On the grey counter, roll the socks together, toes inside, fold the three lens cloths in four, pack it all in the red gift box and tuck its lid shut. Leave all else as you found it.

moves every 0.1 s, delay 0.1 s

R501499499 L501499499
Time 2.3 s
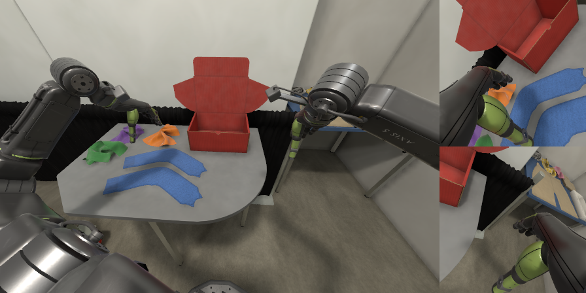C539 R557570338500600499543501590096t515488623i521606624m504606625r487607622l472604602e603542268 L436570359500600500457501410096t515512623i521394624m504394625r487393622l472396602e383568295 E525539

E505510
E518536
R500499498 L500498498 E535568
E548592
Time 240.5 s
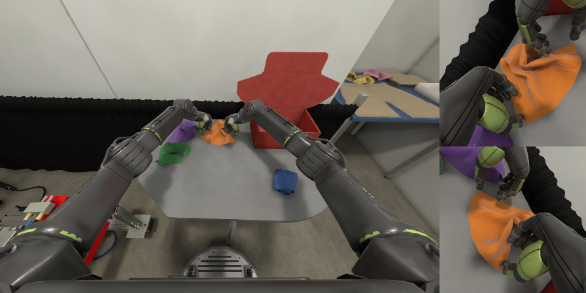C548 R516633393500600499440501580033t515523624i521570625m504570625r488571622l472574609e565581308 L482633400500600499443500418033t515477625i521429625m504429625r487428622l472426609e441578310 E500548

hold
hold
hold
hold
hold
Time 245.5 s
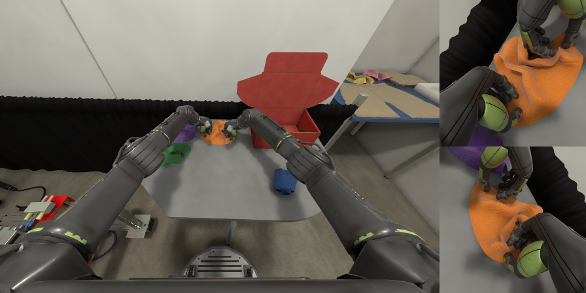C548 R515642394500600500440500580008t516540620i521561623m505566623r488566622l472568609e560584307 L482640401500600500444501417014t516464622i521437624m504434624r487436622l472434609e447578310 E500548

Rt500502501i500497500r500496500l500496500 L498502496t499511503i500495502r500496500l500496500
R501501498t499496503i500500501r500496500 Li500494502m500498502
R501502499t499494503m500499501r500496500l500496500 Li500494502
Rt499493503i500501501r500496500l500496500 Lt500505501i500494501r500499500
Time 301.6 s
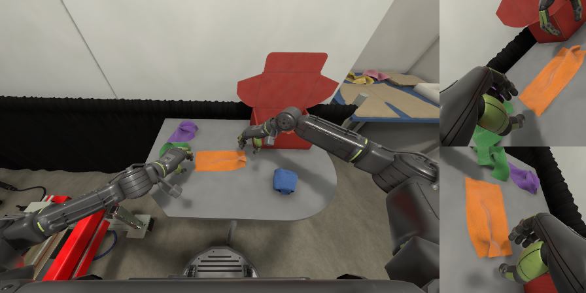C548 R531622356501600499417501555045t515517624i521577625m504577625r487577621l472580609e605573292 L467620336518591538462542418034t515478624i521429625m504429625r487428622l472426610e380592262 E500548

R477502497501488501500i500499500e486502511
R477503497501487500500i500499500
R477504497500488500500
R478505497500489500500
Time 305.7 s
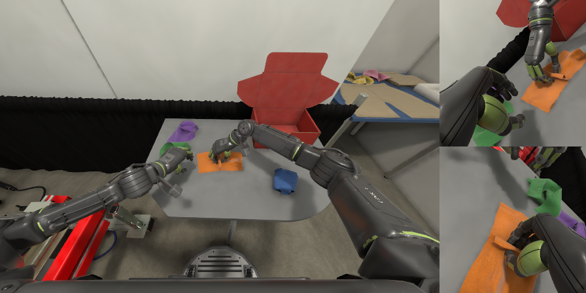C548 R501642355499600500400499501008t517541620i521563624m504566624r488567621l472569609e577585304 L467620336518591538462542418034t515478624i521429625m504429625r487428622l472426610e381592262 E500548

R501502499500500499500t499497502i500498501m500498501l500496500
Rt499495502i500500501r500497500
Rt500495502r500497500l500497500
Rt500495502r500497500l500497500
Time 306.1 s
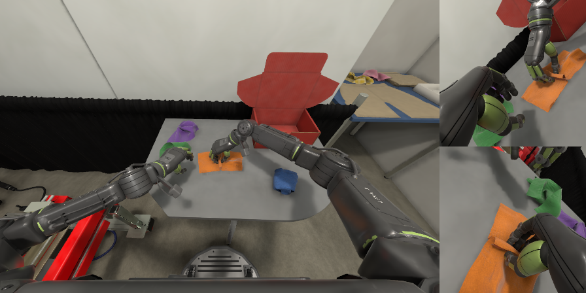C548 R501642355499600501400499501010t515538622i521561624m504564624r488563621l472564609e577585304 L467620336518591538462542418034t515478624i521429625m504429625r487428622l472426610e381592262 E500548

hold
Rt500496501i500502501r500498500
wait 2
R502502498t500496501r500502500l500502500
Rt500497501m500501501r500501500l501500500
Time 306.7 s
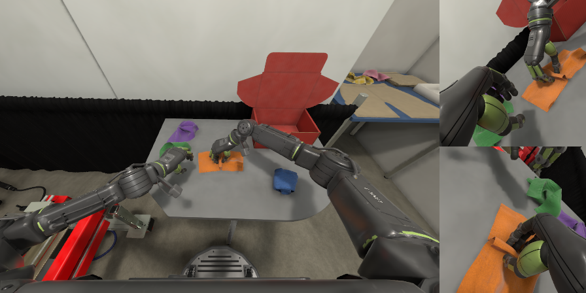C548 R501642355500600501400500501015t515533623i521562625m504564625r487559622l472562609e576585304 L467620336518591538462542418034t515478624i521429625m504429625r487428622l472426610e381592263 E500548

Rt500506499i500498500m500499500
R502501499t501515495i500493498m500496499r500499500
Rt502520493i500490497m500495498l500499500
Rm500495498r500498500
Rm500496499l500499500
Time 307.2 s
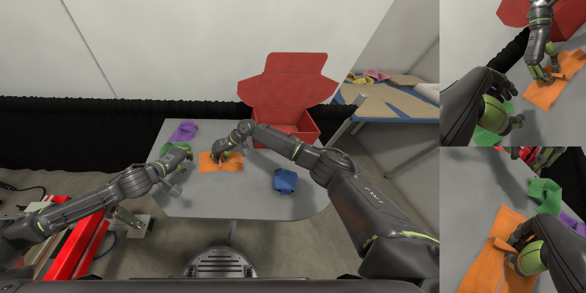C548 R501642355500600500400500501005t515541621i521560624m504562624r487560622l473561609e577585304 L467620336518591538462542418034t515478624i521429625m504429625r487428622l472426610e381592262 E500548

Ri499492498l500499500
R501501498m500497500r500499500
Rt502510496i499491497m500496499r500498500l500498500
hold
Rt502511496r500498500l500498500
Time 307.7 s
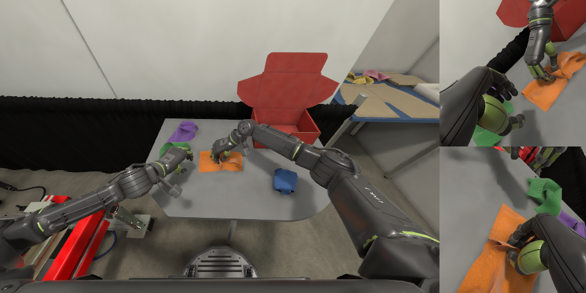C548 R501642355500600500400500501000t515544620i521558624m504559624r487557622l473558609e577585304 L467620336518591538462542418034t515478624i521429625m504429625r487428622l472426610e381592262 E500548

Ri499491497m500496499
hold
Rt503511496r500499500l500499500
Rt503512495i500490496r500498500
Rm500495498
Rl500499500
hold
R501499498
R500494498
R500487499500499501500
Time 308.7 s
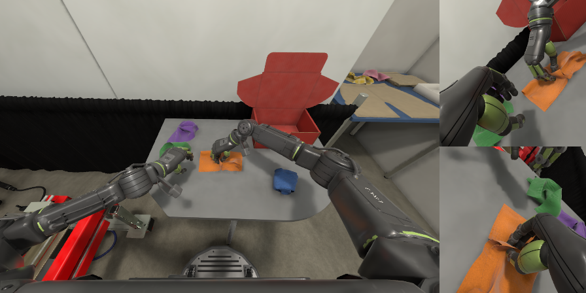C548 R502642355500600500400500501000t515545621i521558625m504559624r487555622l472556609e577585304 L467620336518591538462542418034t515478624i521429625m504429625r487428622l472426610e381592262 E500548

R500479500500499502500
R501475499499500503500
R501475499499500505500
R502477499500500506500
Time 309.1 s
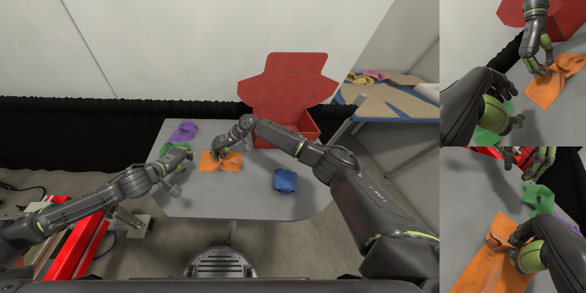C548 R501634354497600500400497500000t515545621i521558625m504559624r487555622l472556609e578583304 L467620336518591538462542418034t515478624i521429625m504429625r487428622l472426610e381592262 E500548

R502477500500500506500
R504477500500500507500
R506477500500500509500
R509478499500500512500
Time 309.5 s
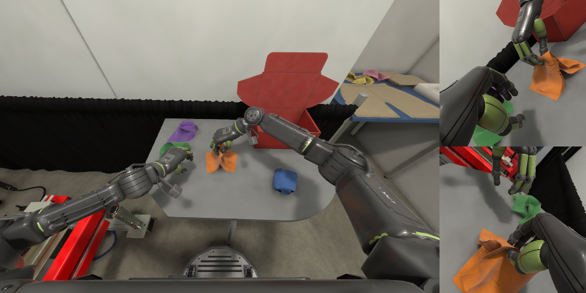C548 R502625355488599500401488500000t515545621i521558625m504559624r487555622l472556609e582581304 L467620336518591538462542418034t515478624i521429625m504429625r487428622l472426610e381592262 E500548

R511479499500500514500e515503492
R513479499500500515500
R514479500500500516500
R514482500499500516500
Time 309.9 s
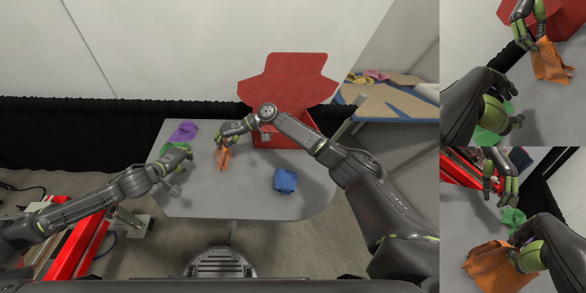C548 R505615355469595500405469500000t515545621i521558625m504559624r487555622l472556609e589583300 L467620336518591538462542418034t515478624i521429625m504429625r487428622l472426610e381592262 E500548

R512487500500500513500
R508491500500500509500
hold
hold
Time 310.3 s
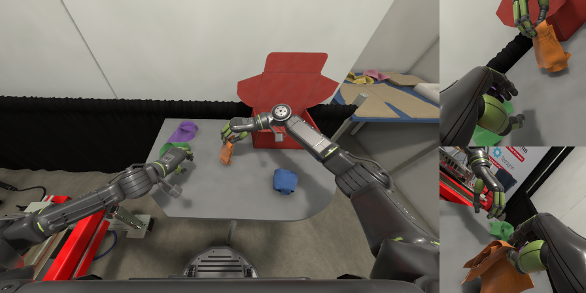C548 R509609355451587500413451500000t515545621i521558625m504559624r487555622l472556609e592587296 L467620336518591538462542418034t515478624i521429625m504429625r487428622l472426610e380592262 E500548

hold
hold
hold
hold
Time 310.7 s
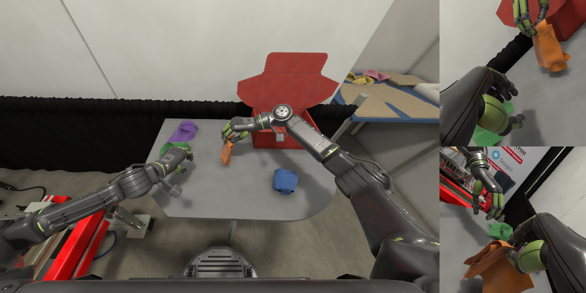C548 R509609355451587500413451500000t515545621i521558625m504559624r487555622l472556609e592587295 L467620336518591538462542418034t515478624i521429625m504429625r487428622l472426610e381592262 E500548

hold
hold
hold
hold
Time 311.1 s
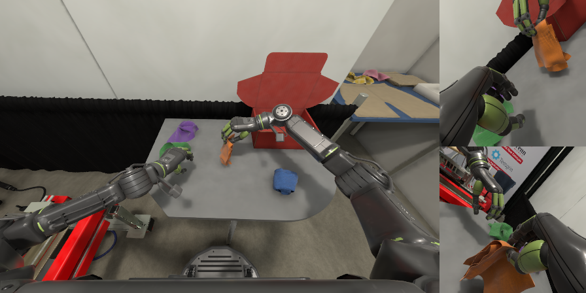C548 R509609355451587500413451500000t515545621i521558625m504559624r487555622l472556609e592587296 L467620336518591538462542418034t515478624i521429625m504429625r487428622l472426610e381592262 E500548

hold
R501500499500500501500
R502504498500500503500
R503509498500500504500
R506512498500500505500
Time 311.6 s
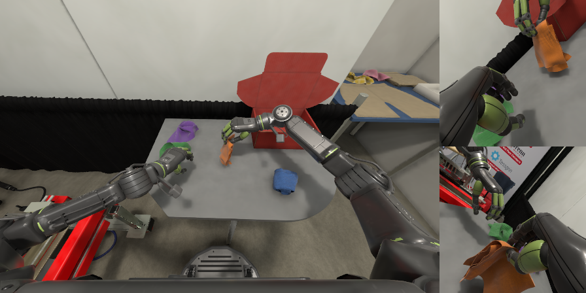C548 R509610355449586500414449500000t515545621i521558625m504559624r487555622l472556609e592588295 L467620336518591538462542418034t515478624i521429625m504429625r487428622l472426610e381592262 E500548

R509514498500500506500
R512513498500500505500
R515511499501500504500
R518509499500500503500
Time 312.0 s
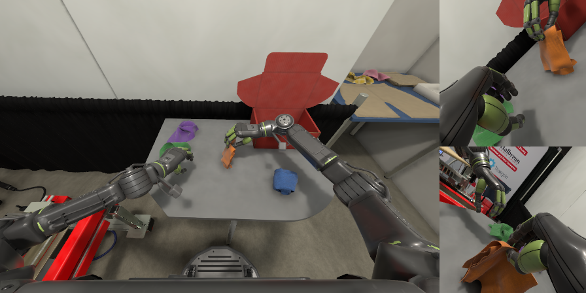C548 R512616355443582500418443500000t515545621i521558625m504559624r487555622l472556609e592593292 L467620336518591538462542418034t515478624i521429625m504429625r487428622l472426610e381592262 E500548

R519509499500500503500
R518509499
R517510499500499502500
R516510499500500502500e503501497
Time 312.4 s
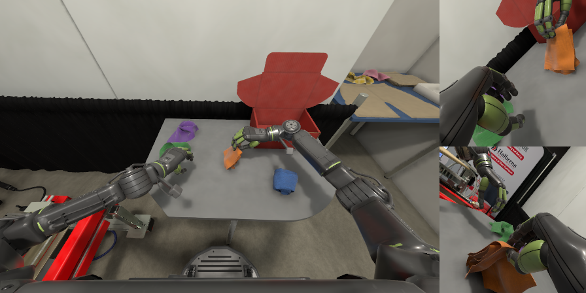C548 R520620355439579500421439500000t515545621i521558625m504559624r487555622l472556609e594595289 L467620336518591538462542418034t515478624i521429625m504429625r487428622l472426610e380592262 E500548

R516510499500500502500e503500497
R517510499500500502500
R517510499500500502500
R516510499500500502500
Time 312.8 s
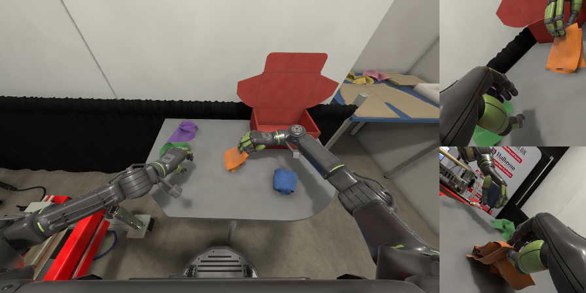C548 R528625355436577500423436500000t515545621i521558625m504559624r487555622l472556609e595597287 L467620336518591538462542418034t515478624i521429625m504429625r487428622l472426610e381592262 E500548

R516509499
R516510499500500502500
R516511499
R515511499500500501500
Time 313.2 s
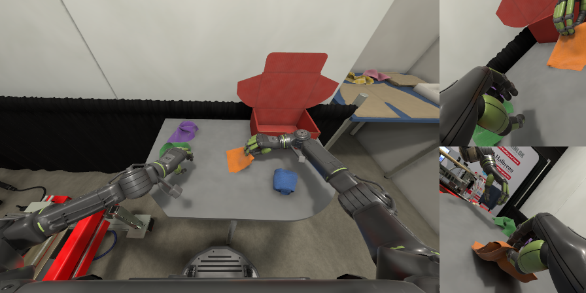C548 R534629355434575500425434500000t515545621i521558625m504559624r487555622l472556609e595598286 L467620336518591538462542418034t515478624i521429625m504429625r487428622l472426610e381592262 E500548

R515510499500500501500
R516509499
R516509499
R517508499
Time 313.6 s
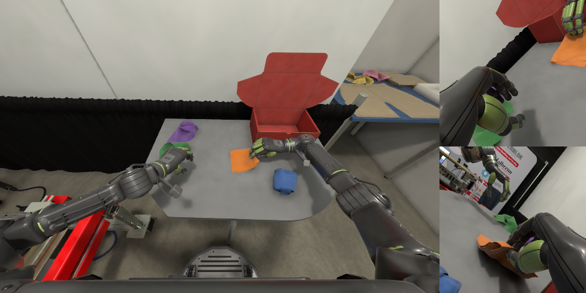C548 R542635354433574500426433500000t515545621i521558625m504559624r487555622l472556609e594598287 L467620336518591538462542418034t515478624i521429625m504429625r487428622l472426610e380592262 E500548

R516508499
R513506500
R508503500
R504501499
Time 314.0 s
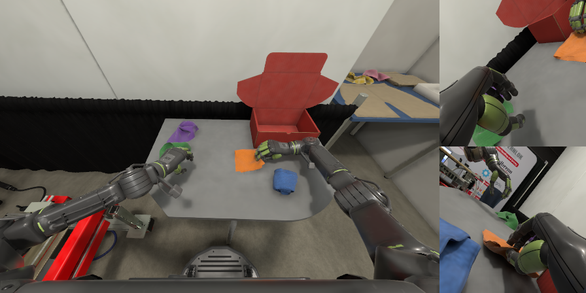C548 R547638354433574500426433500000t515545621i521558625m504559624r487555622l472556609e593597288 L467620336518591538462542418034t515478624i521429625m504429625r487428622l472426610e380592262 E500548

hold
hold
hold
R500498499
R499498499
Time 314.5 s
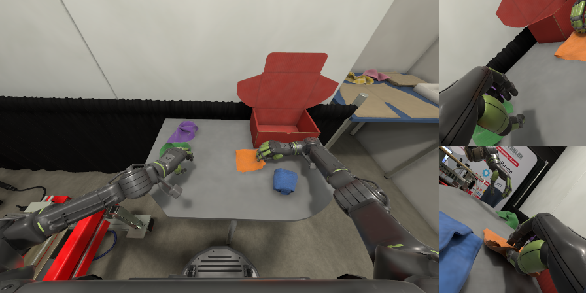C548 R549638354433574500426433500000t515545621i521558625m504559624r487555622l472556609e592597288 L467620336518591538462542418034t515478624i521429625m504429625r487428622l472426610e380592262 E500548

R498498499t502506498i499492498m500497499r500502500l500502500
R498497499t501494502i499500500m500502500r500507500l500507500
R498497499t500486504i500505501m500505501r500509500l500508500
Rt500484504i500507501m500507501r500509500l500508500
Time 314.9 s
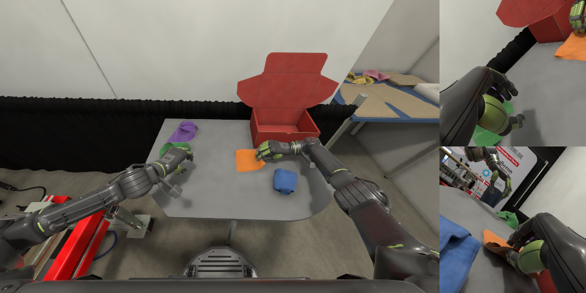C548 R548638354433575500425433500005t515540623i520559625m504560625r487560622l472562609e593597288 L467620336518591538462542418034t515478624i521429625m504429625r487428622l472426610e380592262 E500548

R498498499t500485502i501509501m500508501r500508500l500508500
R498497499t500492500m500505500
hold
hold
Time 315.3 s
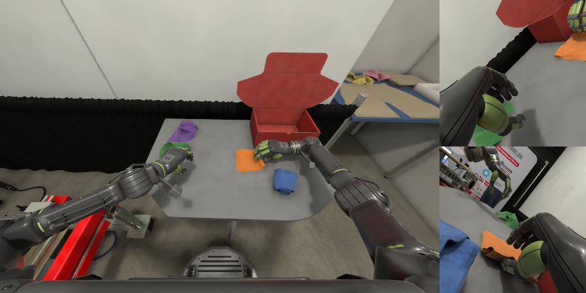C548 R547637354433575500425433500026t515526624i521567626m504567625r487568622l472569609e593597288 L467620336518591538462542418034t515478624i521429625m504429625r487428622l472426610e380592262 E500548

hold
hold
R506499499l500501500
R513498499500501500500t500498500i500502500m500502500r500502500l500502500
R517497499500502498500
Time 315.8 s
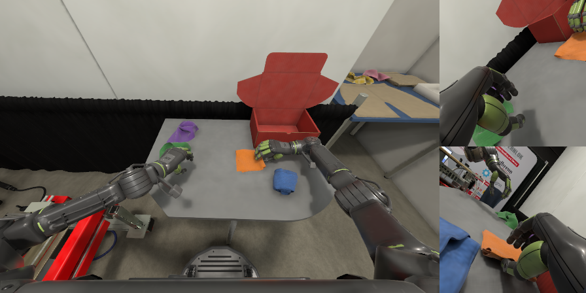C548 R549637354433575501425433500027t515526624i521568626m504568625r487568622l472570609e593597288 L467620336518591538462542418034t515478624i521429625m504429625r487428622l472426610e381592262 E500548

R517495499500504496500t500497500i500503500m500503500r500503500l500503500e516494493
R515489498500506492500
R511483497499508488500t500497500i500503500m500503500r500503500l500503500
R505478496499510486500
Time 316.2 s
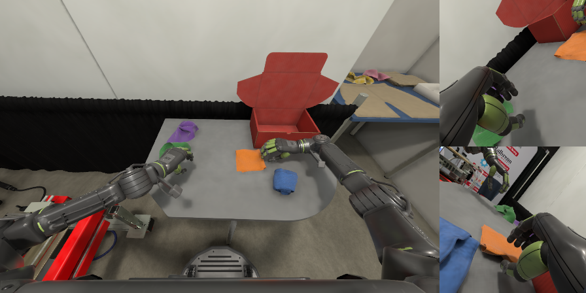C548 R556634354440580504420440506033t515523624i521571626m504571625r487571622l472573609e600595284 L467620336518591538462542418034t515478624i521429625m504429625r487428622l472426610e380592262 E500548

R502476496498511485500t500498500m500502500l500502500
R499476495498511486500
R497477496498511488500t500499500i500501499m500501500r500501500l500502500
R496478496497512489500
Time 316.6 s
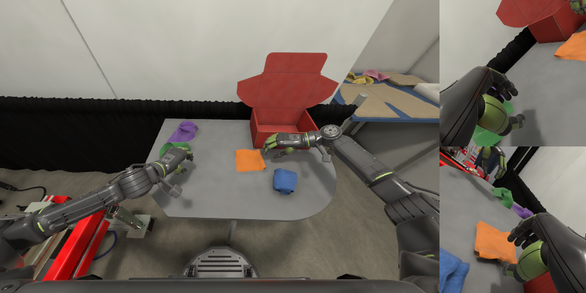C548 R557625353462592510411461523037t515521624i521573626m504573625r487573622l472575609e614586274 L467620336518591538462542418034t515478624i521429625m504429625r487428622l472426610e380592262 E500548

R496479496496513489500t500499500m500501500r500502500
R495479496496513489500t500499500
R494479496496513490500i500501500m500501500
R494483496497511493500t500499500
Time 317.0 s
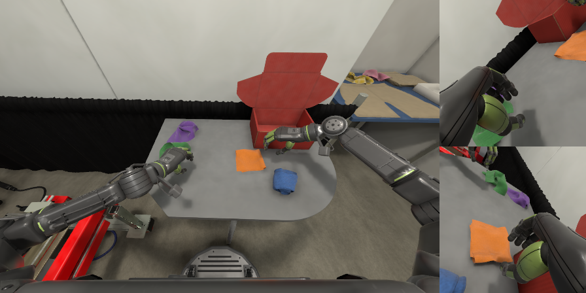C548 R556616352480597510412477542039t515520624i522573625m504574625r487575622l472576609e619578272 L467620336518591538462542418034t515478624i521429625m504429625r487428622l472426610e380592262 E500548

R495488497497508496500e504488501
R497494498498504498500
hold
R500499499
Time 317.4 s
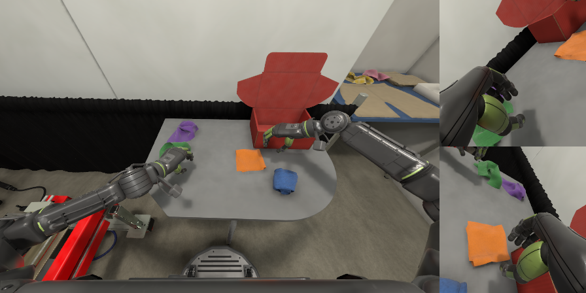C548 R555613351484598509415482549040t515520624i522574625m504574625r487575622l472576609e620574272 L467620336518591538462542418034t515478624i521429625m504429625r487428622l472426610e380592262 E500548

hold
B500501500
B500508500
B500521500
B500535500
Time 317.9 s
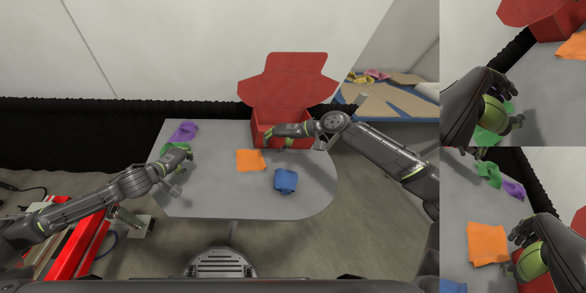C548 R554614351484598509415482549040t515520624i522574625m504574625r487575622l472576609e620574272 L467620336518591538461542418034t515478624i521429625m504429625r487428622l472426610e380592262 E500548

B500546500
B500554500
B500557499
B500555499
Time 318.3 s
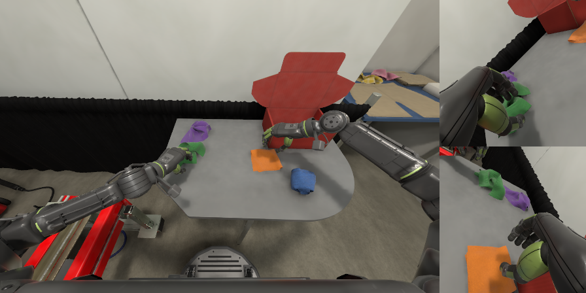C548 R554613351484598509415482549040t515520624i522574625m504574625r487575622l472576609e623574273 L466620336518591538462542418034t515478624i521429625m504429625r487428622l472426610e383592262 E500548

B500549499
B500538500
B500524500
B500510500
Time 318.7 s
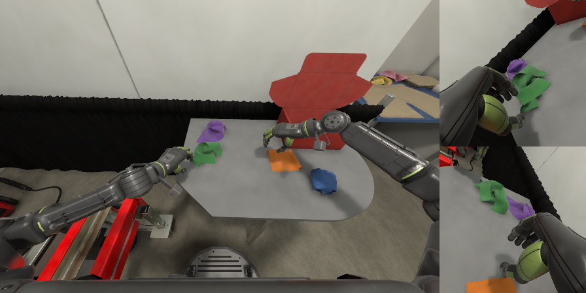C548 R556613351485598509415482549040t515520624i522574625m504574625r487575622l472576609e624574272 L468620336518591538462542418034t515478624i521429625m504429625r487428622l472426610e384592263 E500548

hold
hold
hold
hold
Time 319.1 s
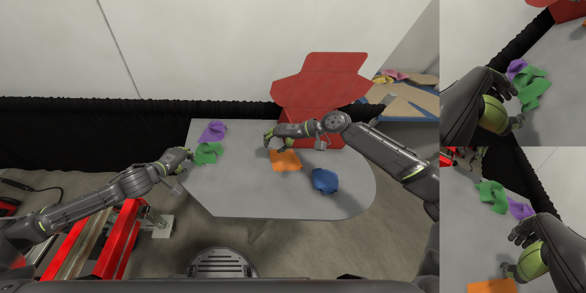C548 R555614351484598509415482549040t515520624i522574625m504574625r487575622l472576609e620574272 L467620336518591538461542418034t515478624i521429625m504429625r487428622l472426610e380593263 E500548

hold
hold
hold
hold
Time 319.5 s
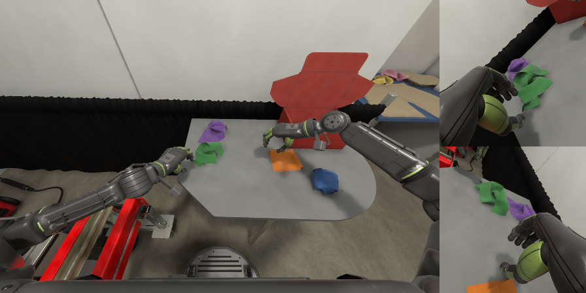C548 R555613351484598509415482549040t515520624i522574625m504574625r487575622l472576609e621574272 L467620336518591538462542418034t515478624i521429625m504429625r487428622l472426610e381592262 E500548

L498499502502504499500t500501500i500499500m500499500r500499500l500499500
L496500506505508498500t500503500i500497500m500497500r500497500l500497500
L494501510507512497500
L494501512508515496500t500504500i500497500m500496500r500497500l500497500
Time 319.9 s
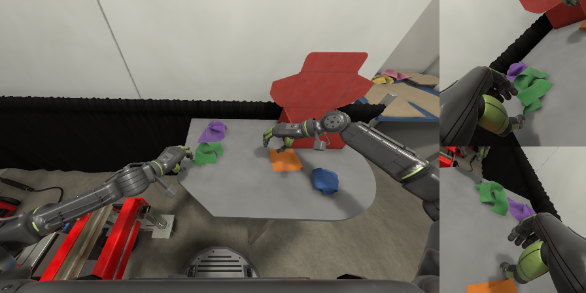C548 R555613351484598509415482549040t515520624i522574625m504574625r487575622l472576609e620574272 L466620338523588541456547423037t515479624i521427625m504427625r487426622l472425610e379590261 E500548

L494502514508516496500m500498500
L495502513509516496500t500503500i500497500m500497500r500497500l500497500
L496502512509515496500
L496503513508515496500t501503500i500497500m500497500r500497500l500496500
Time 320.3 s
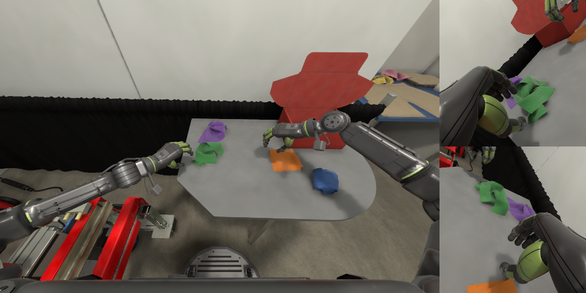C548 R555613351484598509415482549040t515520624i522574625m504574625r487575622l472576609e620574272 L465621345539581545442559444044t514483624i521423625m504423625r487423622l472421610e375583262 E500548

L497503513508514496500
L497503512508513496500t500504500i500497500m500497500r500497500l500497500
L498505510507513497500
L499505510507513497500t500503500i500497500m500497500r500497500l500498500
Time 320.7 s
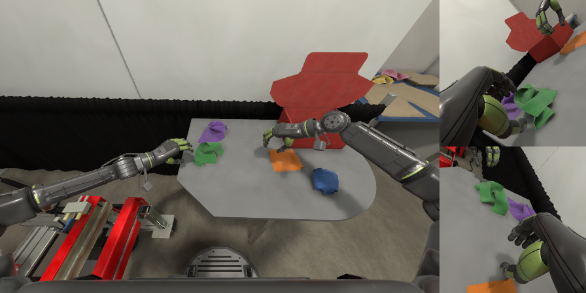C548 R555613351484598509415482549040t515520624i522574625m504574625r487575622l472576609e620574272 L464623350551574544436567462050t515486624i521421625m504421625r487420622l472418610e376578268 E500548

L500506511507513497500
L503508510507512497500t500502500i500498500m500498500r500498500l500498500
L509511510507511497500t500501500
L515513509506510498500
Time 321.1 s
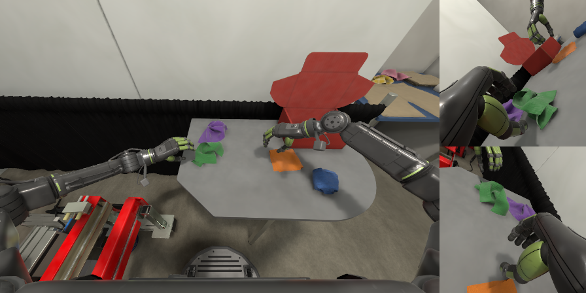C548 R555613351484598509415482549040t515520624i522574625m504574625r487575622l472576609e620574272 L466627356563566541434573484055t515488624i521418625m504418625r487418622l472415610e383580278 E500548

L515512506504508499500
L511508504503505499500
L506504501
hold
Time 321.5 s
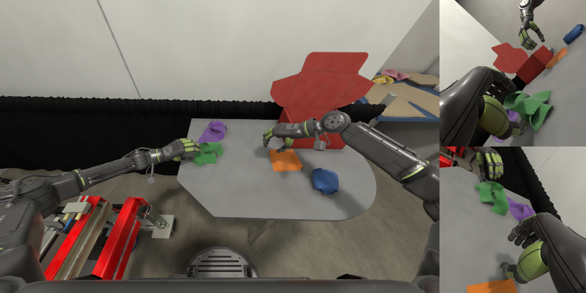C548 R555613351484598509415482549040t515520624i522574625m504574625r487575622l472576609e620574272 L471631358567563538434575493055t515488624i521418625m504418625r487418622l472415610e388583283 E500548

L500499499500500500500
hold
hold
L502500500
L504500502
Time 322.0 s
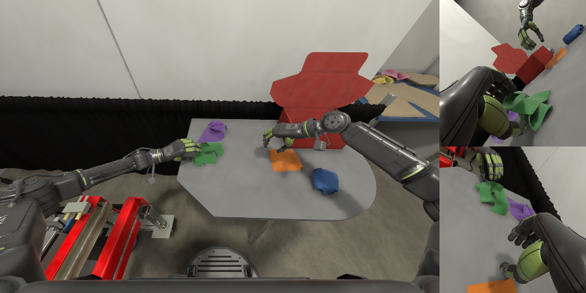C548 R555613351484598509415482549040t515520624i522574625m504574625r487575622l472576609e620574272 L471631358567563538434575493055t515488624i521418625m504418625r487418622l472415610e389584283 E500548

L507500503501500500500
L510500503
L511501503
L511500503
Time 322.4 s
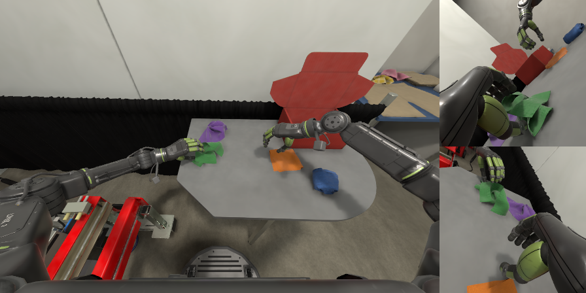C548 R555613351484598509415482549040t515520624i522574625m504574625r487575622l472576609e620574272 L475631360567563539434575493055t515488624i521418625m504418625r487418622l472415610e391585285 E500548

L512498502
L512497501t500499500r500504500l500505500
L508496500t500493500i500503500m500502500r500506500l500506500
L504494498t500497500m500504500r500503500l500503500
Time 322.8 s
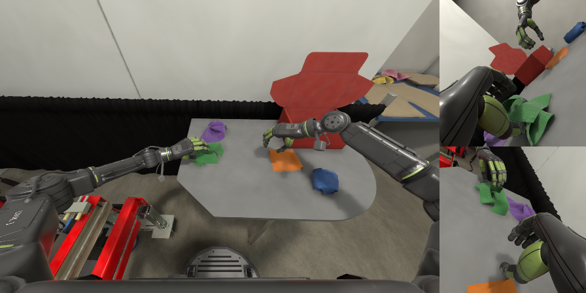C548 R555613351484598509415482549040t515520624i522574625m504574625r487575622l472576609e620574272 L480631361567563539434575493055t515488624i521418625m504418625r487419622l472418610e393586287 E500548

L500493497t500492500i500504500m500503500r500503500l500503500
L499493497t500501500i500501500m500501500r501500500l500500499
Lt500501500i500501500m500501500r500499500l500499500
hold
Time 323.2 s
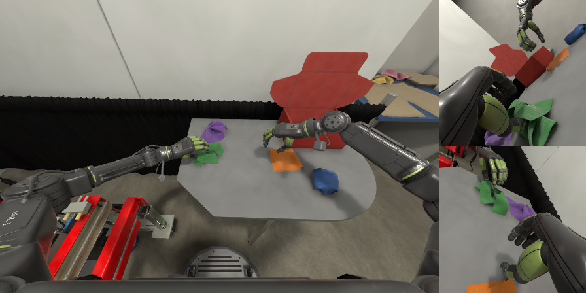C548 R555613351484598509415482549040t515520624i522574625m504574625r487575622l472576609e620574272 L480629360567563539434575493047t515484624i521422625m504421625r488422622l472421609e392585287 E500548

L499499499
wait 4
L499498499
hold
hold
